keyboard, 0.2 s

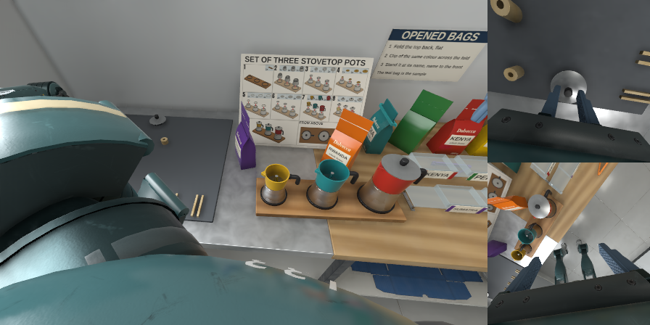R 355 160 199, 0 100 0, 71 0 -71, 110. L -500 490 502, 0 100 2, -14 2 -99, 32. Base. Head 45 47. Camera 536, 0 73 68, 100 0 0

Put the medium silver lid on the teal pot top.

L> f4
